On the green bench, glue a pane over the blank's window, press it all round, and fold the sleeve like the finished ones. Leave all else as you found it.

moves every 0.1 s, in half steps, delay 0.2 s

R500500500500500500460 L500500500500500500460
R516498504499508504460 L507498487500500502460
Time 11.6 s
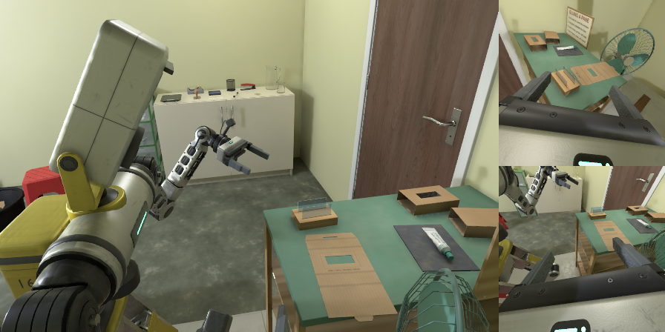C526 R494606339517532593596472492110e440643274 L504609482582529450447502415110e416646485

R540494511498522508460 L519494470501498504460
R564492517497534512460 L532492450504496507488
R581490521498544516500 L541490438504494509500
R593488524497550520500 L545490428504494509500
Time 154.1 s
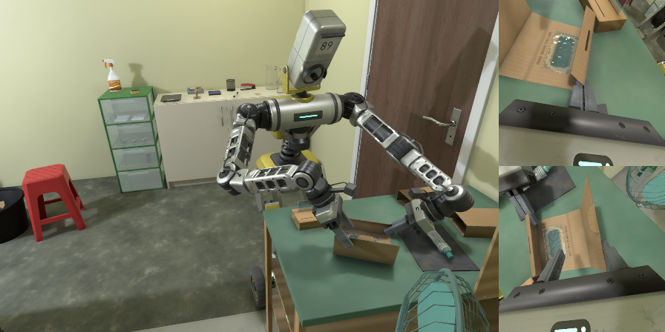C526 R564641427555582486470503405068e482620479 L599656451429567523531500595001e631615510

R495502485500500498460
R496502483502500499460
R497504485504500499472
R498502491
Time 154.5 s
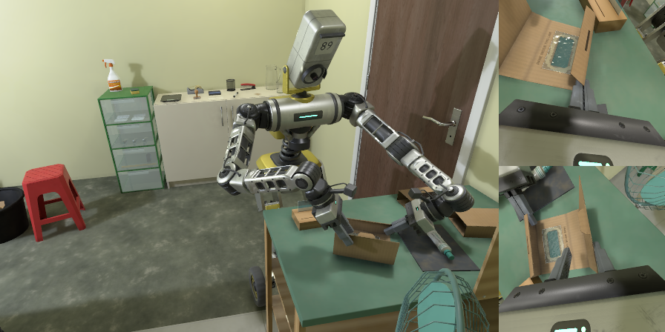C526 R563641426556582486470504405028e482620479 L599656451429567523531500595001e631615510

hold
R499500498500500500500
hold
R500492502493500503500
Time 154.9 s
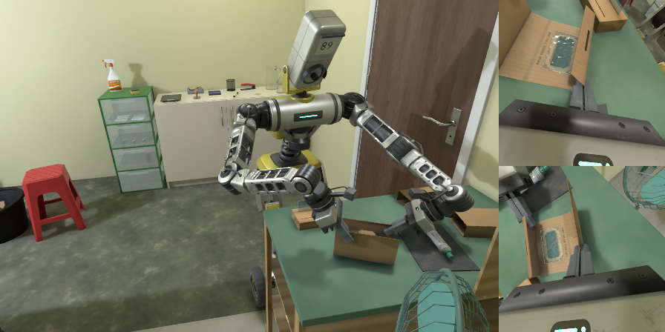C526 R563641424556582488470506405001e483619478 L599656450429567522531501595001e631615510

R502484509487500505500
R503478513485500505500
R505478515485498505500
R507476522482498506500
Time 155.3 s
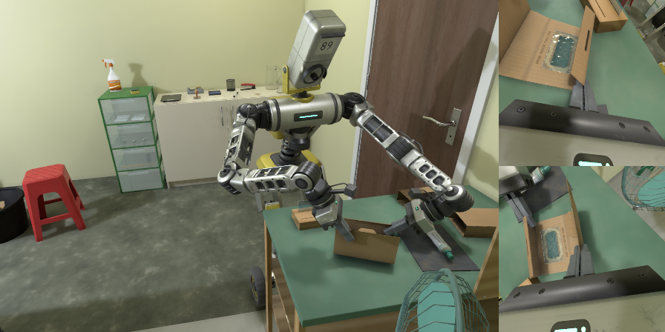C526 R563639425554582483469500405001e482619478 L599656450429567522530501595001e631615510

R510478529480498506500
R512482536476498507500
R517488543473496508500
R518494545473496510500
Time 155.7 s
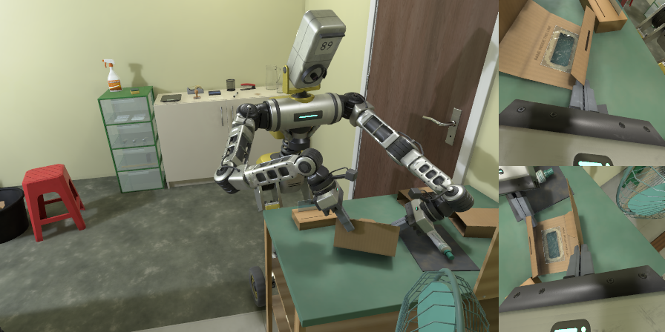C526 R564634429551581472469487406001e480618479 L599656450429567523531501595001e631615510

R516500545473496510500
R515506542471496510500
R513508540469498511500
R514510538469498511500
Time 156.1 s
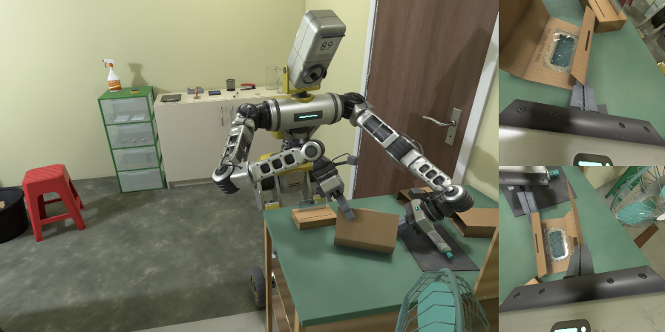C526 R567632437545577454471464412001e479619479 L599656451429567523531500595001e631615510

R513514534471496510500
R509512525478496507500
R506508518482496506500
R504506511
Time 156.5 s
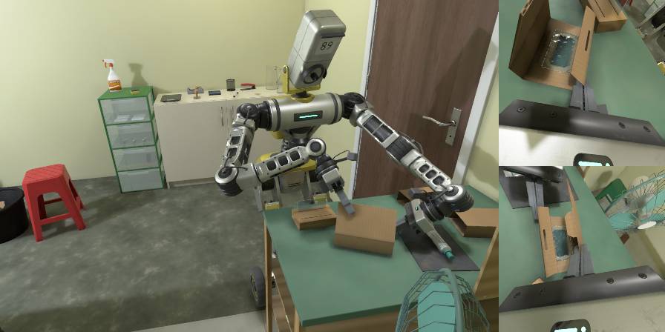C526 R570634446539565435475439425001e481622480 L599656451429567523531500595001e631615510

hold
hold
hold
R502510511513498495540
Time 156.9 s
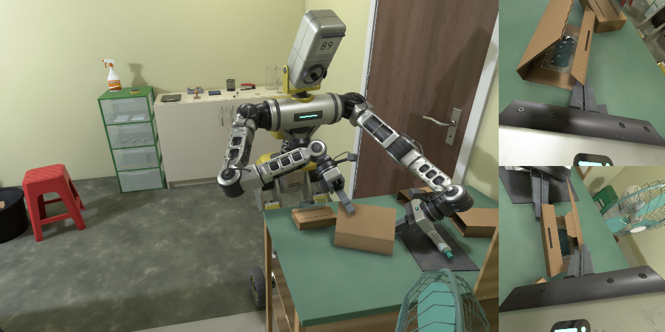C526 R571635448538562431477434429001e481623481 L599656451429567523531500595001e631615510

R505520522527498490540
R510524529533498489540
R513526532531500491527
R510524527522500493500
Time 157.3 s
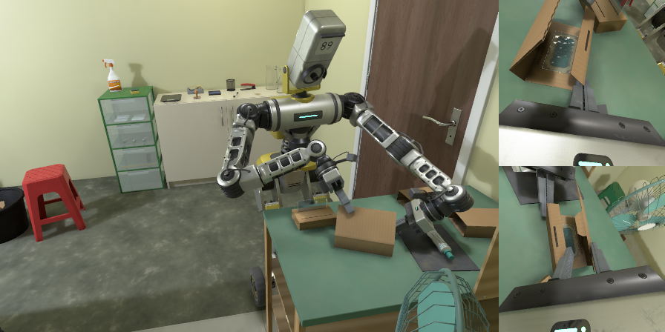C526 R571637450540567437475442423041e481624481 L599656451429567523531500595001e631615510

R507520516513500495500
R503518507
R503518505
R501512502
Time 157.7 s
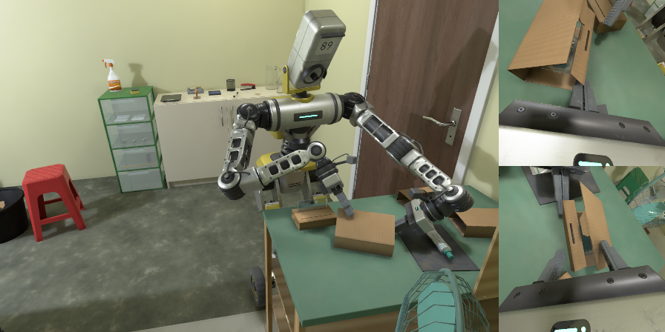C526 R573642456544574449472457414068e482627483 L599656451429567522531500595001e631615510

hold
R500502498
hold
hold
hold
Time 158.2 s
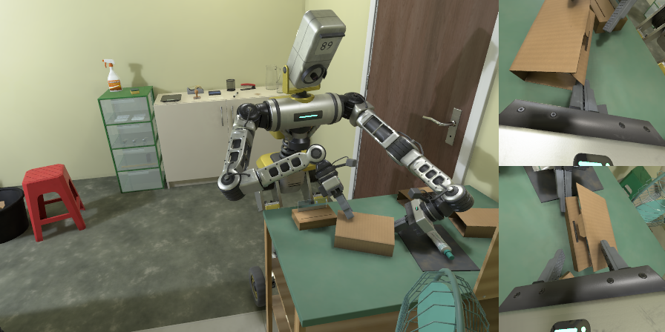C526 R573644456544574449472458414068e481628483 L599656450429567522531501595001e631615510

R500504500
R500508500
R500510500
R500510500
R502510500
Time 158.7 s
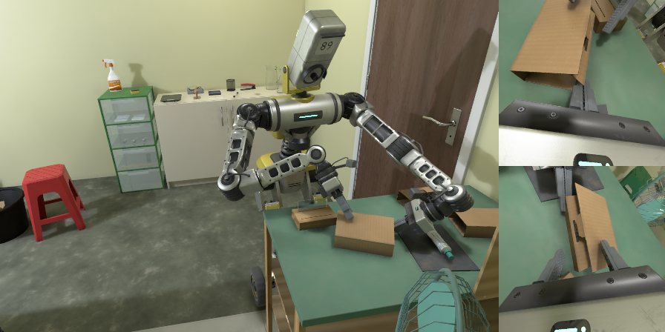C526 R573645457544574449472457414068e481629484 L599656450429567522531501595001e631615510

R502508500
hold
hold
hold
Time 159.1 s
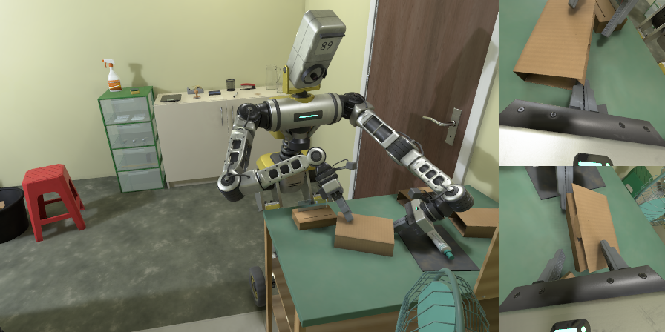C526 R573647457544574449472458414068e481629484 L599656450429567522531501595001e631615510

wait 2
R500496498513500495500
R500490498527500492500
R499486498533500489500
R499486498533500489500
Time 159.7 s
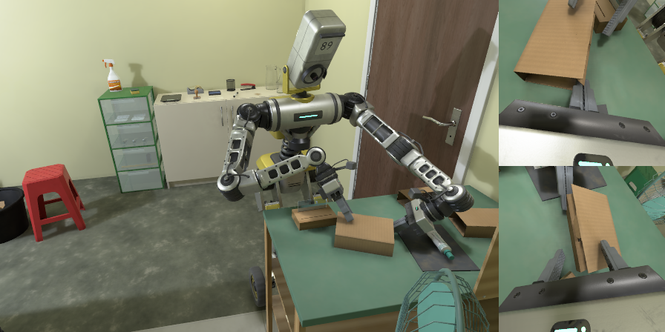C526 R573646457546576454471464411068e481629484 L599656450429567522530501595001e631615510

R499488496533500489500
R499488496531500491500
R499494498520500494500
R500498500
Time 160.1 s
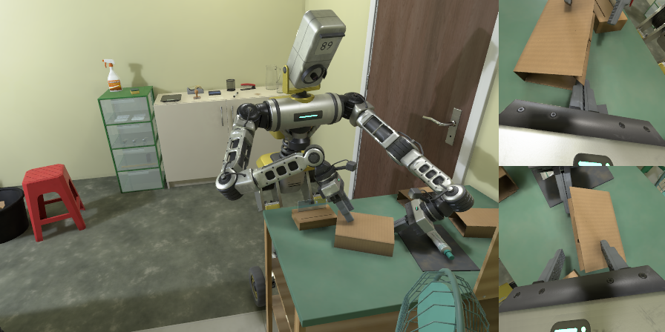C526 R573643456552582474470489405068e480628483 L599656450429567522530501595001e631615510

hold
hold
R500502498500500500460
hold
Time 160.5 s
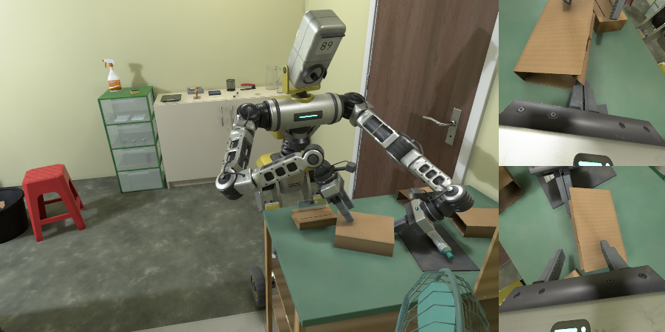C526 R573642456553582479470495405068e480627483 L599656450429567522530501595001e631615510

R499502496
R497502493
R496502491
R496502489
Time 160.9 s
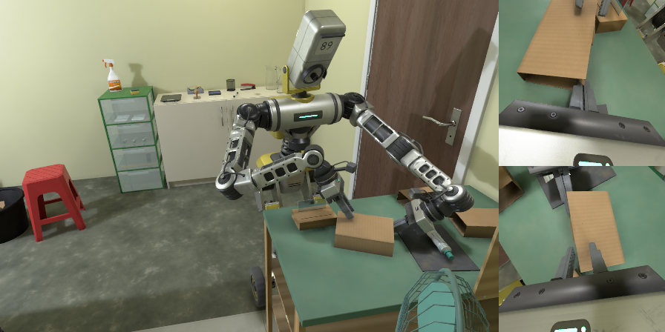C526 R573642456553582479470495405028e480627483 L599656450429567522530501595001e631615510

R497502487
R497502487
R498502489
hold
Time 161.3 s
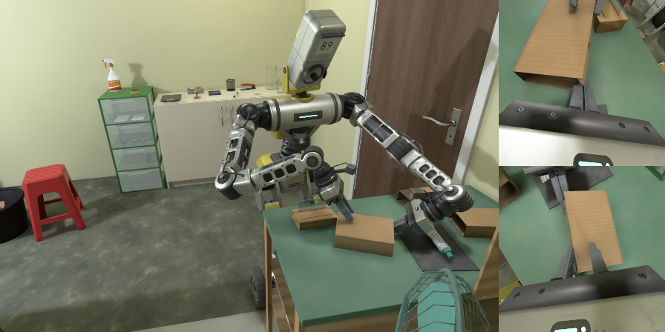C526 R572643453553582479470495405028e480627483 L599656450429567522530501595001e631615510

hold
R500502498
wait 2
R500504500
R500508500
R500508500
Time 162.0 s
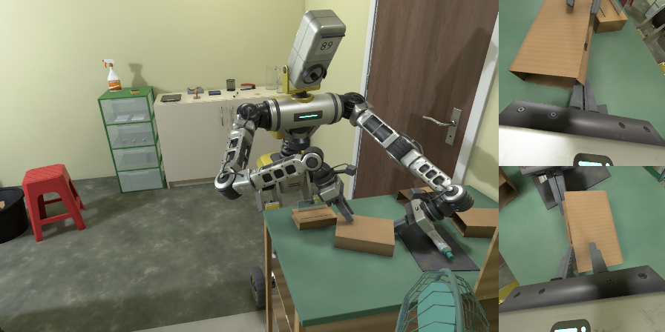C526 R572643452553582479470495405028e479627483 L599656450429567522530501595001e631615510

R500508500
R500508500
R500508500
R500508500
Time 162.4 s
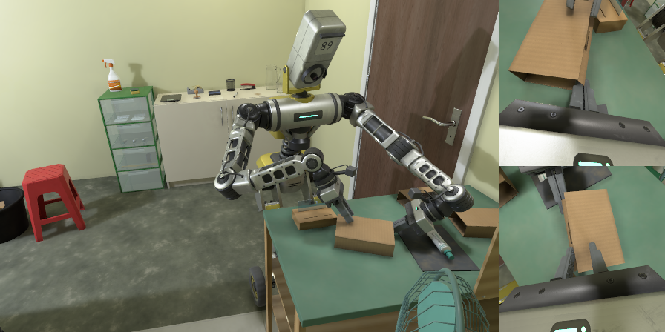C526 R572644453553582478470495405028e479627483 L599656450429567522530501595001e631615510

R502510500504500499500
R502510500511500496500
R502508500520500494500
R502504500525500491500
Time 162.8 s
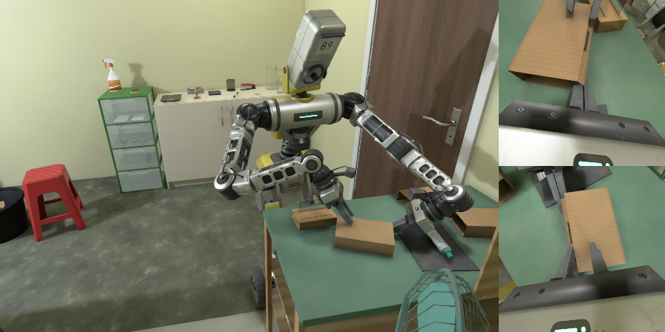C526 R572645453553582479470495405028e479628484 L599656450429567522530501595001e631615510

R502506500525500491500
R501508502515500495500
R501512502
hold
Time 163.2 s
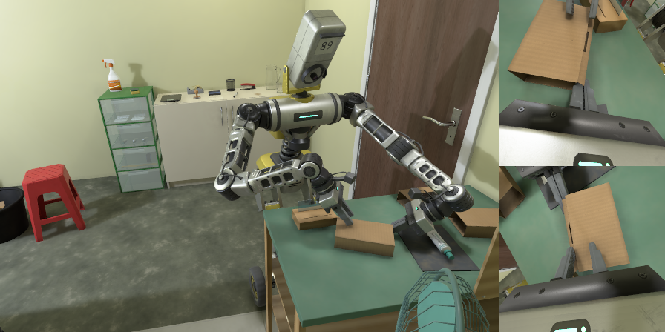C526 R572645452558581491470511405028e479628484 L599656450429567522530501595001e631615510

R500510500
R500510500
hold
hold
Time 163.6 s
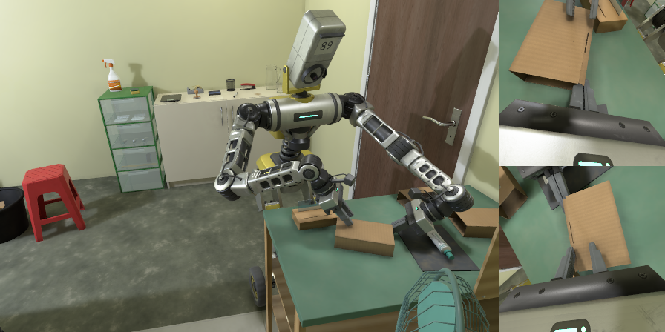C526 R572645453558581493470513406027e479629484 L599656450429567522530501595001e631615510

hold
R500498498 L498504500500500498540
R500486500 L499502498500500498540
R493472504 L499500498500500500540
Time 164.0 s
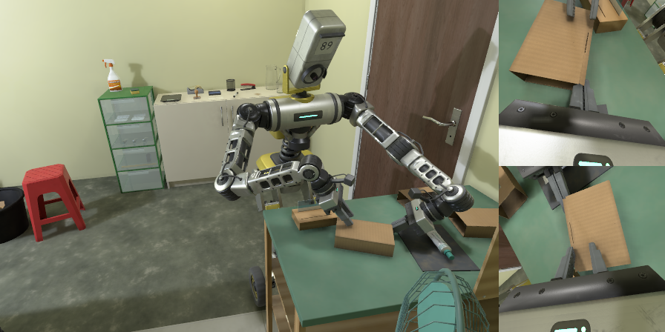C526 R572645453558581493470513406027e479629484 L599656450429567522530501595001e631615510

R488464509 L498498500500500500539
R481460512e490490498 L500498500
R478454515 L504496501
R473448518 L511490505
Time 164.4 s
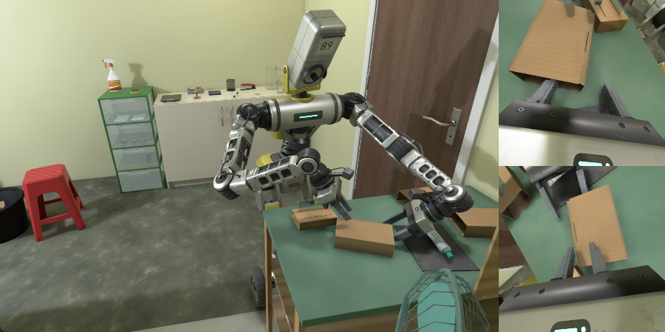C526 R569638454558581493470514406028e478626483 L599656450429567522530500595079e631615510

R471446518 L519484508
R473448518 L528476511
R476454517 L532470512
R480460514 L528464511
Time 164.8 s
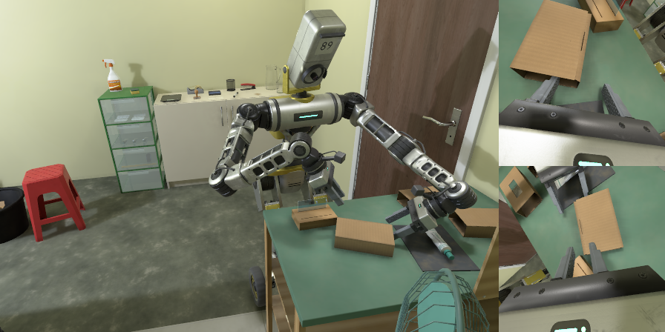C526 R564629458558581493470514406028e475623482 L602653452429567522530500595079e633615511

R485468511 L521460509
R490480506 L519452508
L522444509e527474506
L522442509e531464507
